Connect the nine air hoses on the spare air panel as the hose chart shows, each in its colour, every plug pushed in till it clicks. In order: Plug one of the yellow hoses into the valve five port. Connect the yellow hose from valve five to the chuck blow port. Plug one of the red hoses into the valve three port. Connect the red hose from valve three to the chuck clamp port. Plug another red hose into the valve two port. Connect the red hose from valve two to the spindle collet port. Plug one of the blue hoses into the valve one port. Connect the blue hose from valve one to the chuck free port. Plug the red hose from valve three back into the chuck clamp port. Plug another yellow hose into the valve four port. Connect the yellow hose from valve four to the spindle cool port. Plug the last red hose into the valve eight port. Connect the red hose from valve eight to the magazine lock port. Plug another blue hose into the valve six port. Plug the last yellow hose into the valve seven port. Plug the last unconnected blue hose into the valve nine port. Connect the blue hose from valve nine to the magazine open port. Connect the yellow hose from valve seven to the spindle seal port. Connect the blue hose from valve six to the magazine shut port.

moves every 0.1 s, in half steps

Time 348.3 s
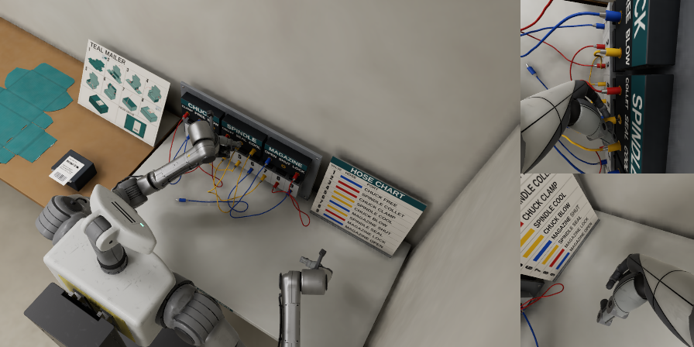C557 R573897413465563570581558488012t516531622i518571624m506547580r489544572e544879300 L507881520589540519544412482000t518461622i520438623m507452568r489454560e412884465

L501500504t504469483
Lt504469483
Lt504469484
Lt504469484
Lt504469484
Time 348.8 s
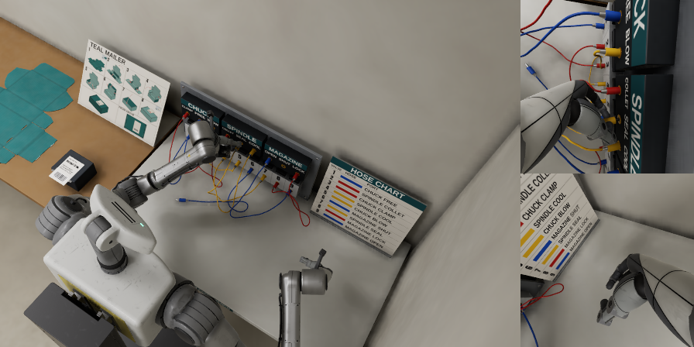C557 R573897413465563570581558488012t516531622i518571624m506547580r489544572e544879300 L507881520589540519544412481000t518461622i519439623m507452568r489454560e412884465

L502500507t504469483
L504500509t504469483
L505500512t504469483
L505500514t504469484
L508500517t504469484
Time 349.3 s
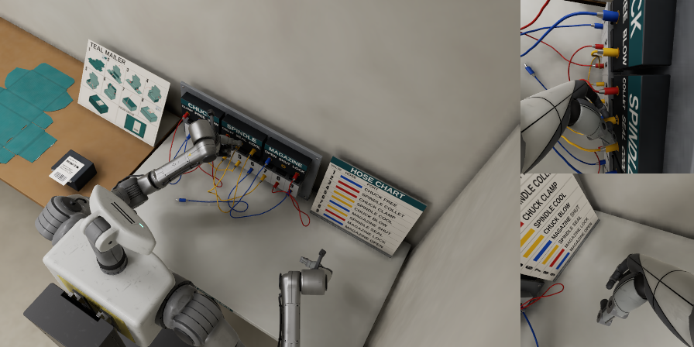C557 R572897413465563570581558488012t516531622i518571624m506547580r489544572e544879300 L508881521589540519544412482000t518461622i519439623m507452568r489454560e412884466

L509500519t504469484
L511500520t504469484
L511500520t504469484
L510500517t504469484
L511500520t504469484
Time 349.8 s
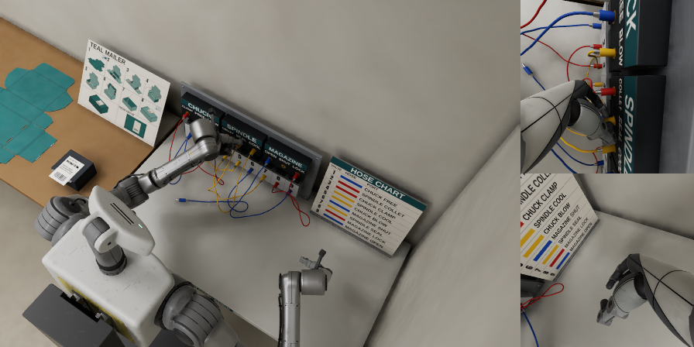C557 R572897413465563570581558488012t516531622i518571624m506547580r489544572e544879300 L508881523589540520544412482000t518461622i519439623m507452568r489454560e413883466

Lt504469484
Lt504469484
Lt504469484
L512500518t504469484
R496500505500498500500 Lt503470485i506527482
R477504514499490496500 L509500513t502477490i504520488m500501503r500501503
R451508526498480493500 L506500510t500494497i501505497m500501506r500503506
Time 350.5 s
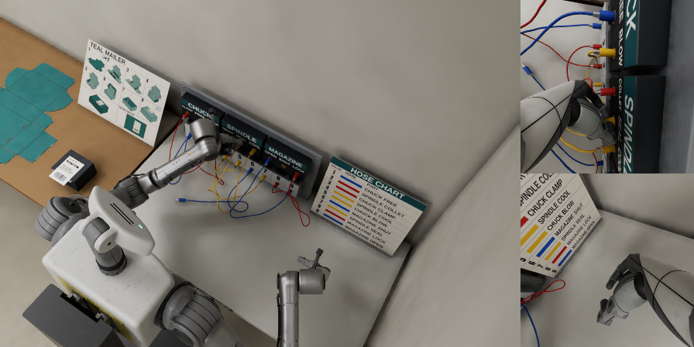C557 R569897414463564568582556492012t516531622i518571624m506547580r489544572e544879301 L508881523589540520544412482000t518461622i519439623m507452569r489455562e413883466

R420510540499468489500 L506500508t499506500i499493500m500501511r500504508
R395510550500458485500 Lt499508500i499491501m499500509r500502507
R382510552503454482500 L503500503500504500500t499509501i499490502r500499505
R378510549505454483500 Li499494501m500500502
R378512549506452485500e500520544 Lt499504501
